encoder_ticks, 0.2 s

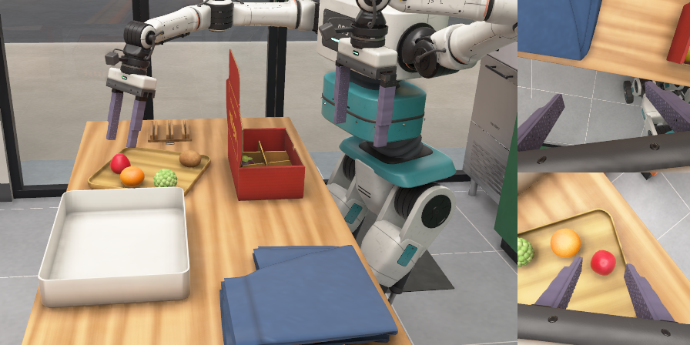R joints 92 20 -95 52 -89 71 9, 682 -151 91, 27 12 -96, 41 -91 0, 66. L joints -4 117 21 116 122 -92 33, 339 365 249, 0 0 -100, 0 -100 0, 128. Torso joints 315. Base. Camera 1058 1345 691, -41 -81 -41, -90 44 3
3095,2270,971,2640,1040,2856,2146,66,2005,3383,2292,3370,3434,1002,2423,128,315,0,0,2048

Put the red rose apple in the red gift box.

3077,2258,967,2621,1034,2839,2146,63,2004,3384,2293,3369,3435,1002,2423,128,315,0,0,2048
